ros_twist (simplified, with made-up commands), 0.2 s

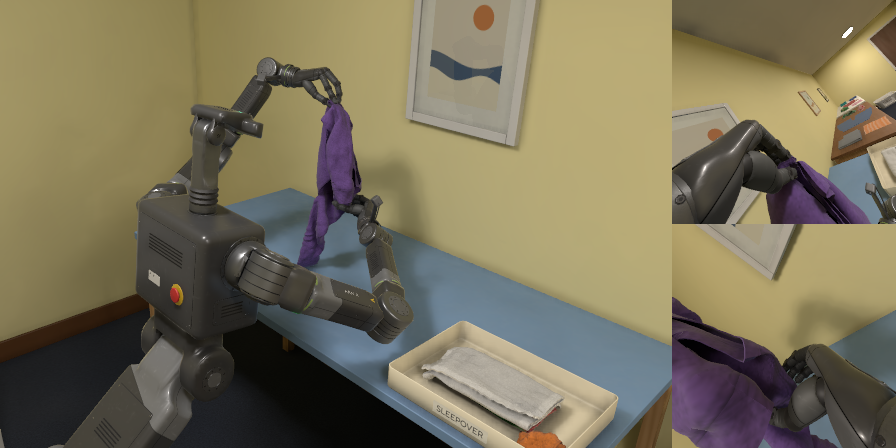R 586 95 1026, -14 99 9, 99 15 0, 50, tips 15 13 125, 21 79 125, 4 78 125, -12 79 122, -27 80 109. L 544 108 1331, 23 -71 -67, -21 64 -74, 3, tips 17 -34 125, 22 -52 126, 4 -52 126, -13 -47 121, -28 -49 109. Base. Camera -680 -1166 1721, 64 66 -40, 72 -69 3

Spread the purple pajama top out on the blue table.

right_twist: {linear: {x: 0.000, y: 0.000, z: 0.000}, angular: {x: 0.00, y: 0.00, z: 0.00}}
right_gripper: {position: 0.043}
right_thumb: {thumb_x: 0.000, thumb_y: 0.010, thumb_z: 0.000}
right_index: {index_x: 0.000, index_y: -0.014, index_z: 0.000}
right_middle: {middle_x: 0.000, middle_y: -0.014, middle_z: 0.000}
right_ring: {ring_x: 0.000, ring_y: -0.014, ring_z: 0.000}
right_little: {little_x: 0.000, little_y: -0.015, little_z: 0.000}
left_twist: {linear: {x: 0.000, y: 0.000, z: 0.000}, angular: {x: 0.00, y: 0.00, z: 0.00}}
left_gripper: {position: 0.000}
left_thumb: {thumb_x: 0.000, thumb_y: 0.000, thumb_z: 0.000}
left_index: {index_x: 0.000, index_y: 0.000, index_z: 0.000}
left_middle: {middle_x: 0.000, middle_y: 0.000, middle_z: 0.000}
left_ring: {ring_x: 0.000, ring_y: 0.000, ring_z: 0.000}
left_little: {little_x: 0.000, little_y: 0.000, little_z: 0.000}
cmd_vel: {linear: {x: 0.000, y: 0.000}, angular: {z: 0.00}}
